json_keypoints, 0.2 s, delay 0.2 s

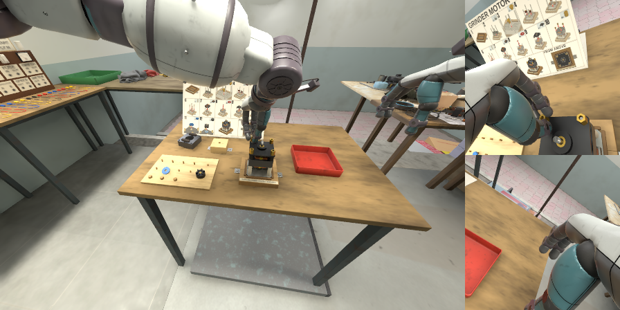R 727 -450 219, -1 0 -100, 100 -5 -1, 90, tips 22 3 153, 34 113 155, 9 113 154. L 726 -31 143, 0 0 -100, -91 -42 0, 4, tips 22 -46 153, 34 -70 155, 9 -71 154. Base. Head 4 38. Camera 265 5 418, 79 6 -61, 7 -100 0
{"right": {"points": [727.6, -449.9, 339.2, 671.8, -447.1, 219.7, 781.4, -452.8, 218.7], "thumb": [21.6, 2.9, 153.3], "index": [33.9, 113.2, 154.7], "middle": [9.4, 112.9, 154.3]}, "left": {"points": [726.6, -31.7, 262.7, 715.5, -36.3, 142.7, 737.2, -26.4, 142.7], "thumb": [21.8, -46.3, 153.1], "index": [33.9, -70.3, 155.1], "middle": [9.1, -70.8, 154.4]}, "base": [0.0, 0.0, 0.000], "head": [0.074, 0.661]}

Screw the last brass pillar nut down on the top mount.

{"right": {"points": [727.6, -448.8, 339.4, 671.5, -446.1, 219.9, 781.6, -451.8, 219.0], "thumb": [21.6, 2.5, 153.2], "index": [33.8, 113.5, 154.7], "middle": [9.4, 113.1, 154.3]}, "left": {"points": [725.9, -26.6, 261.7, 716.1, -23.7, 141.7, 735.1, -29.9, 141.6], "thumb": [21.8, -52.9, 150.5], "index": [32.8, -64.0, 152.7], "middle": [8.7, -65.2, 152.5]}}
